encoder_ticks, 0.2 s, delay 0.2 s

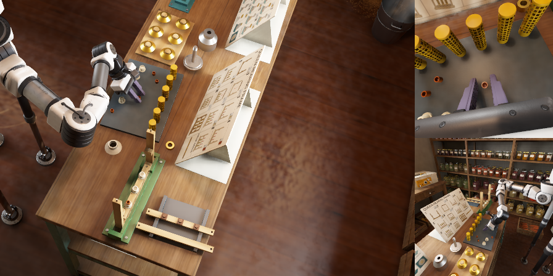R joints 27 91 -110 135 -136 89 115, 621 203 833, 57 -1 -82, -2 -100 0, 25. Torso joints 639. Base. Camera 1015 -739 2404, -6 49 -87, 94 32 12
2353,3086,802,3582,505,3064,3355,25,639,0,0,2048

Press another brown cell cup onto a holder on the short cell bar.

2353,3086,802,3582,506,3063,3354,0,639,0,0,2048
